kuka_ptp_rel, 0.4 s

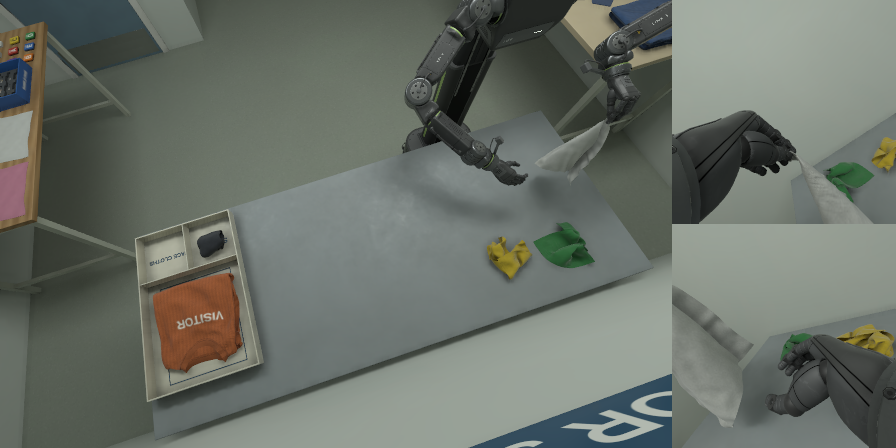R joints 43 53 -65 89 135 -18 -4, 558 -141 161, -3 90 -42, 100 3 0, 35, tips 13 15 104, 18 63 105, 3 63 105, -10 63 102, -23 65 91. L joints 116 29 -112 120 33 -71 112, 562 24 384, 50 -17 -85, -86 -3 -50, 0, tips 12 -44 103, 19 -46 107, 3 -42 107, -11 -39 102, -23 -40 92. Torso joints 796. Base. Camera 945 -894 1187, -35 3 -93, 28 96 -7

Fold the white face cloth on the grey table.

L: PTP_REL {A1 0.01, A2 0.17, A3 -0.01, A4 0.07, A5 -0.03, A6 0.06, A7 -0.07}
